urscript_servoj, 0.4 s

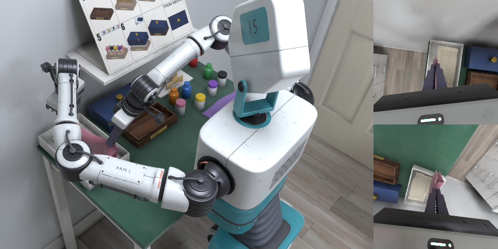R joints 119 -8 -107 87 -80 59 80, 446 168 202, 33 24 -91, -26 95 15, 3. L joints 94 32 -82 72 81 -89 -127, 629 211 201, 26 -1 -97, 23 -97 7, 4. Torso joints 328. Base. Camera -265 753 1194, 42 -58 -70, -76 -64 8
servoj([2.0737, -0.1336, -1.8655, 1.5122, -1.3977, 1.0303, 1.4043]) # right
rq_move(249) # right
servoj([1.6413, 0.5548, -1.4282, 1.2487, 1.4083, -1.5508, -2.2192]) # left
rq_move(246) # left
set_torso([0.328])
set_base([0.000, 0.000, 0.0000])

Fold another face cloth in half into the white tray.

servoj([2.0163, -0.2396, -1.9002, 1.2886, -1.4395, 0.9833, 1.5200]) # right
rq_move(255) # right
servoj([1.6344, 0.4509, -1.4301, 1.0212, 1.3554, -1.4523, -2.5407]) # left
rq_move(255) # left
set_base([0.000, 0.000, -0.0003])
